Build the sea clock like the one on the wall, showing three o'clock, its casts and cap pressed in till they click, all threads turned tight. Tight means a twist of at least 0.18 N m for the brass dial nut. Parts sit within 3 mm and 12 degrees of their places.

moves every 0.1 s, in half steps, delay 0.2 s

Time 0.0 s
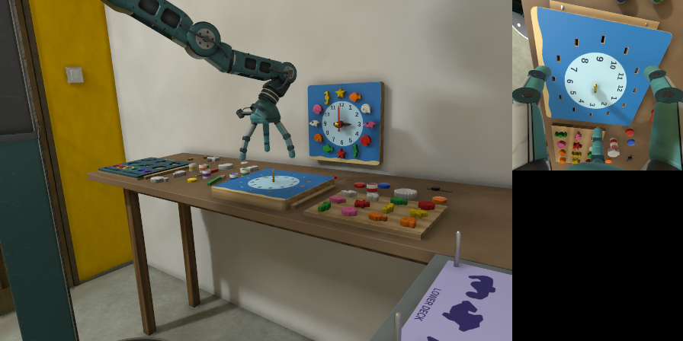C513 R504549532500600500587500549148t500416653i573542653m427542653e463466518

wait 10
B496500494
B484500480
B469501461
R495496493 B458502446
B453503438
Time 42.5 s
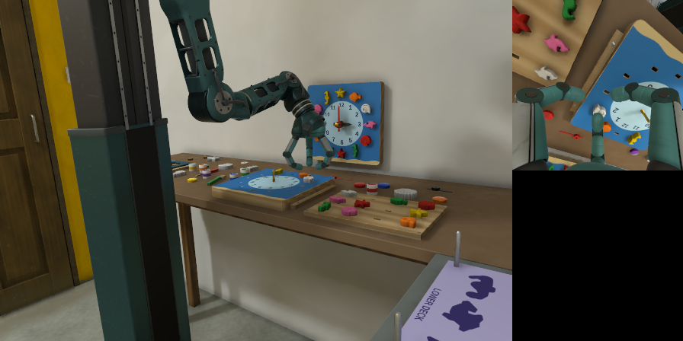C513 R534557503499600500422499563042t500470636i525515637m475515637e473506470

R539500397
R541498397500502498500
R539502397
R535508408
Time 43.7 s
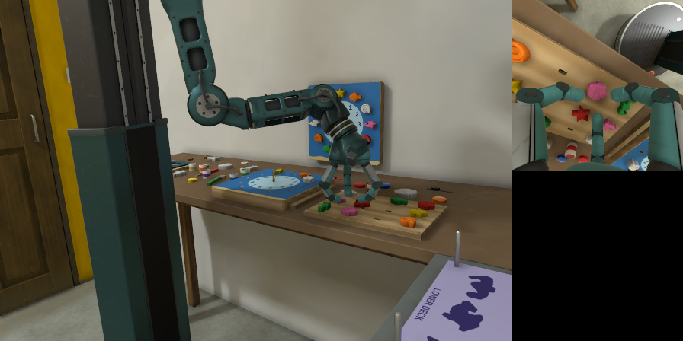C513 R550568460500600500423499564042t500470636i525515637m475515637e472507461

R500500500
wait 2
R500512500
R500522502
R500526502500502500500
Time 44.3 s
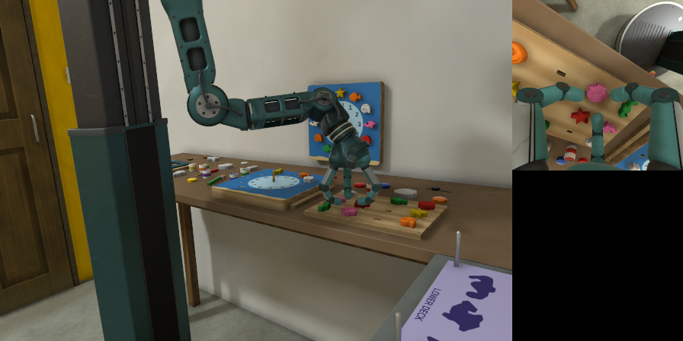C513 R550569460500600500423500564042t500470636i525515637m475515637e471507461

R500524502
R500514500
hold
R500500500
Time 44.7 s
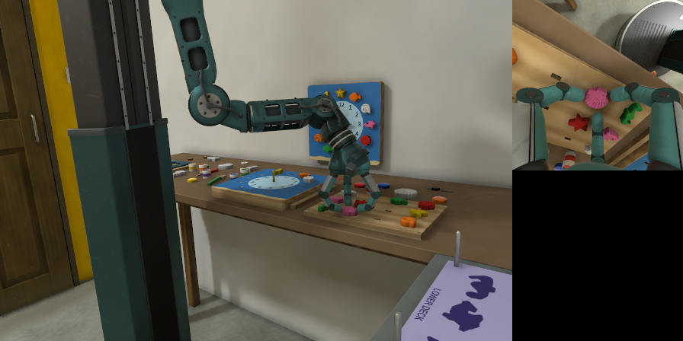C513 R550574460500600500423500564042t500470636i525515637m475515637e472507461

Rt500506500i495497499m504497500
hold
Rm504497500
Rt500500501i496498500m504497500
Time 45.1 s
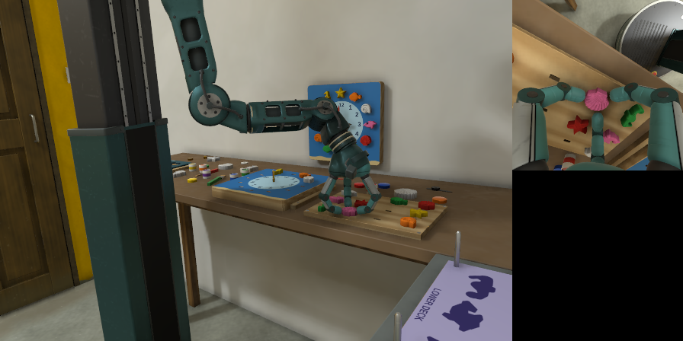C513 R550575460500600500423500564038t500473636i524514637m476514637e472507461

Rt500500499i498499498m503499498
Rt500502498i496498497m503498497
R500494500t500504498i495497498m504498498
R500478500
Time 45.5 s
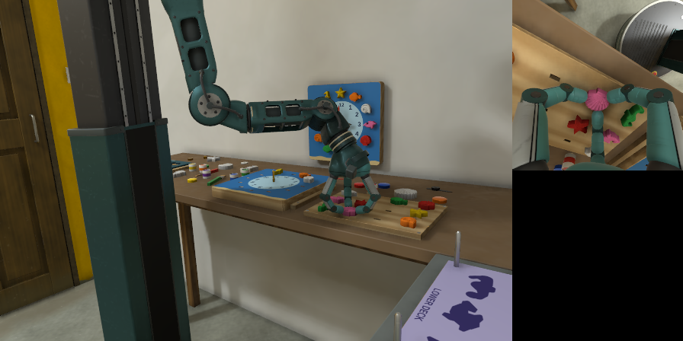C513 R550575460500600500423500564031t500474636i520512636m481511636e472507461

R500454500t500505498i495497498
R500430500i494496496m505497497
R494418511t500506497i493496496
R481424533i493495495m506496496
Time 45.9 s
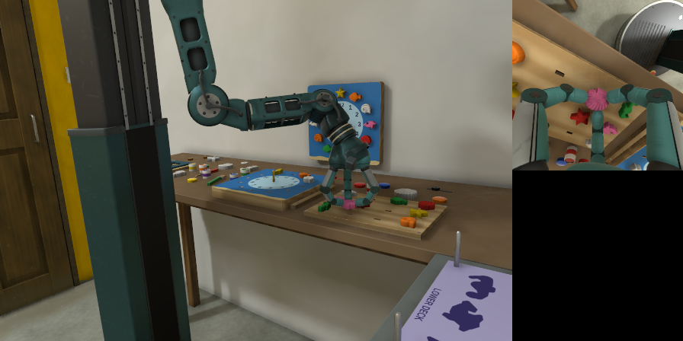C513 R550568460500600500423500564031t500475636i520512637m481511636e472507461

R466446558t500507497i492495495m507496496
R455474580t500507496i491494494m507495495
R447494595t500508496m508495495
R446500599t500508495i490494493m509494494
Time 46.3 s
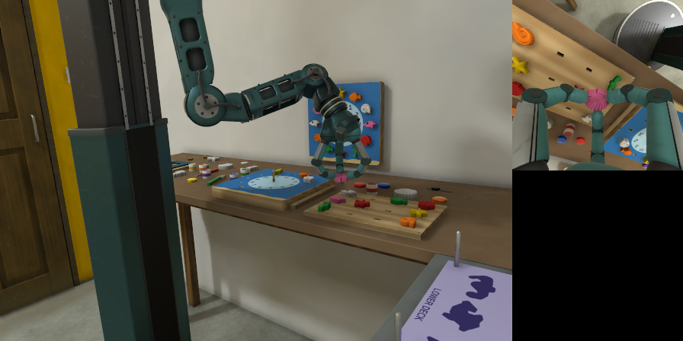C513 R545554468500600500423500564031t500475637i520512636m481511636e470507462

R446500599i490493493m509494495
R446502597i490493493m509494495
R446502597
R446502599500500502500
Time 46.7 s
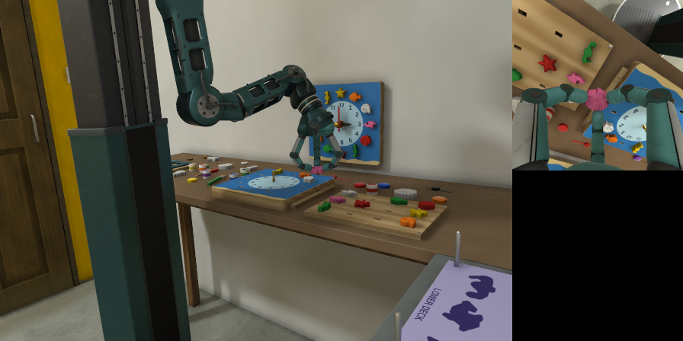C513 R534554489501600500423501564031t500475637i520512636m481511636e467507463

R446500601
R444500599
R446500599502498502500
R446500599502496502500
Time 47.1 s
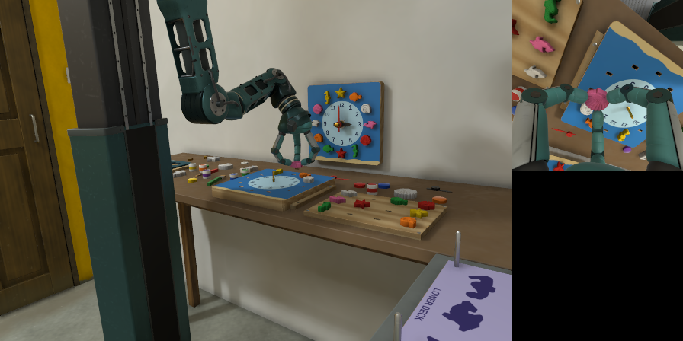C513 R523554509501600499423501564031t500475637i520512636m481511636e469507468

R446500599500492502500
R446500599500486502500
R446500599500486502500i490493493m508494494
R446500597502490500500i490493493m508494494
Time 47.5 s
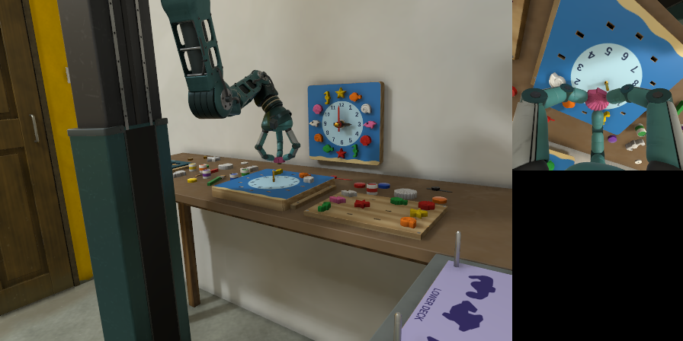C513 R511554530500600499421501561031t500475637i520512636m481511636e471505479

R452506586502498500500i490493493m508494494
R463518566502506502500i490493493m508494495
R476530542500512502500i490493493m508494495
R487542522500514502500t500509495i490493493m508494495
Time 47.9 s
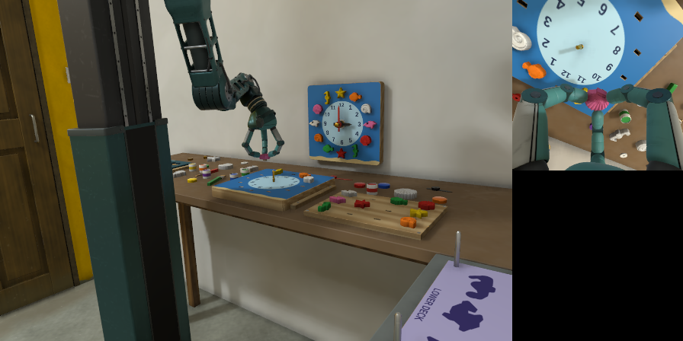C513 R501555549501600499418501557031t500475637i520512636m481511636e470500493

R496546511502510500500i490493493m508494495
R499542504502506500500i490493493m508494495
R498530500i490492493m508494495
R500516500t500506496i493494495m505495497
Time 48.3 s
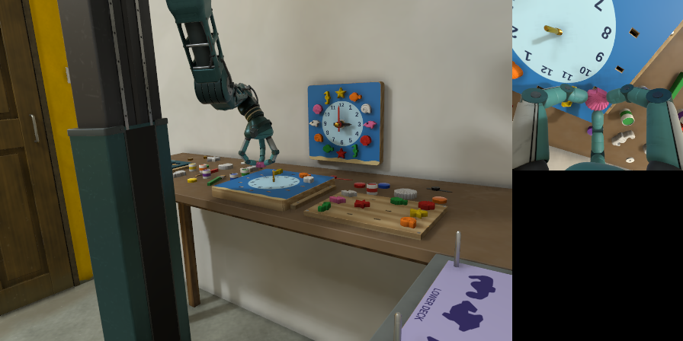C513 R498564553500600500423500563031t500475637i520512636m481511636e471497501

R500506500i493494495m505495497
Ri493494495m505495497
Ri493494495m505495496
Ri493494495m504495497
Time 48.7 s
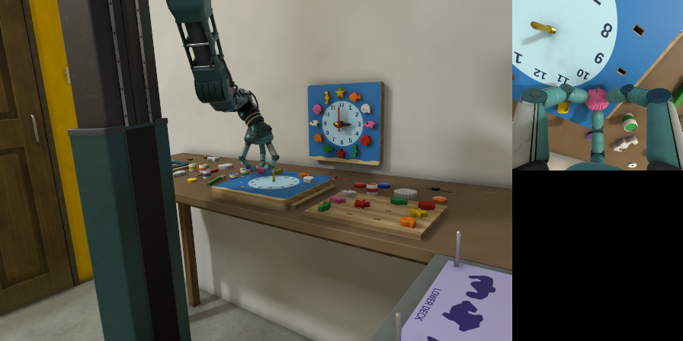C513 R498567553500600500423500564031t500475636i520512636m481511636e471496502

Ri493494495m504495497
R500502500i493494495m504495497
R500506500i493494495m504495497
R500510500i493494495m504495497
R502510500i493494495m504495497
R502508500i493494495m504495497
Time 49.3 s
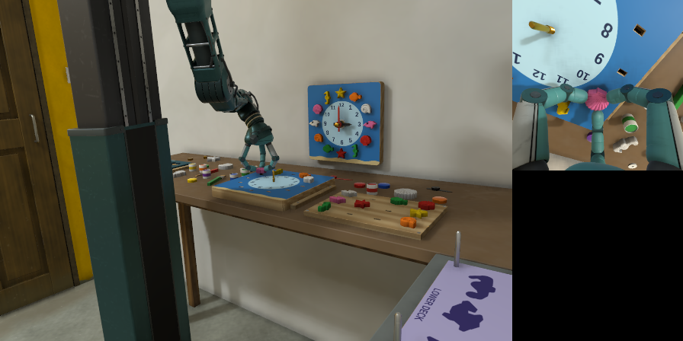C513 R498568553500600500423500564031t500475636i520512636m481511636e471496502

Ri493494495m504495497
Ri493494495m504495497
Ri493494495m504495497
Ri493494495m504495497
R500506498t500510495i489491492m509492494
R500516498t500513492i484488488m513489490
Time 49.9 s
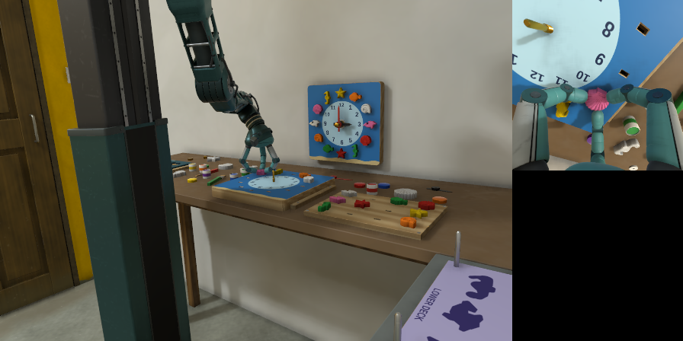C513 R498569553500600500423500564031t500475636i520512636m481511636e471496502

R500524500i484488487m514489489
R500534500t500516490i482487485m516488488
Rt500518489i477487482m522487483
R500518500t500522486i473484478m526485478
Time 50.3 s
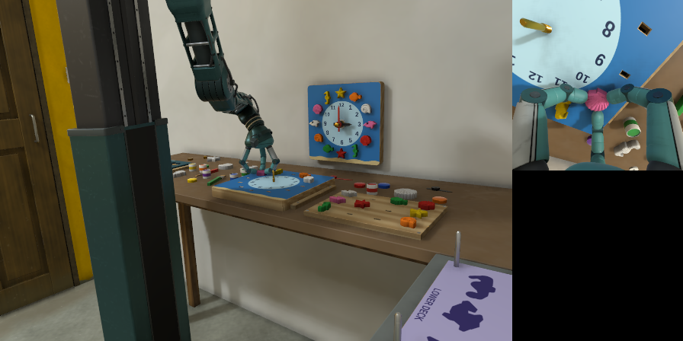C513 R498571553501600500423500564031t500475636i521512635m481511635e471495503

R500508500
R500500500i472484477
R500494498
R500494498
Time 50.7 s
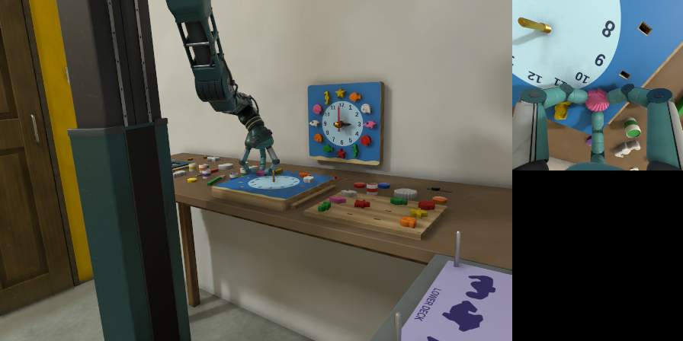C513 R498571553500600500423500564031t500475635i521512635m481511635e471495503

R500494500t500521486i474485477m525486478
R500494500t500518487i477486480m522487481
Rt500517489i478487482m521488483
Rt500516490i480488484m519489485
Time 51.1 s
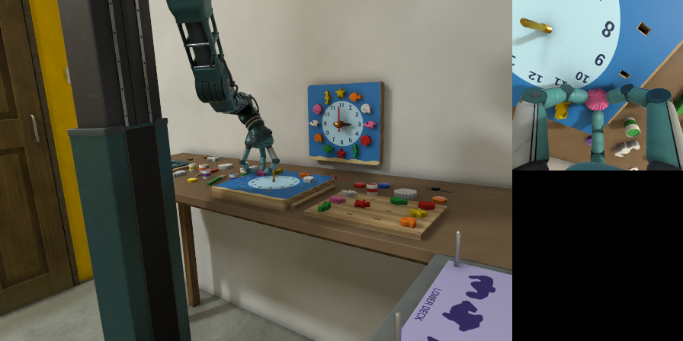C513 R498570553500600500423500564030t500475637i520512636m481511636e471496502

Rt500515491i481489486m518490487
R500498500t500508496i490494494m510494494
R500502500t500500499i499500500m501500500
R500498500t500499500i501500500m499500500
R500488500t500498500i502501500m498501500
R501470496t500499500i501500500m499501500
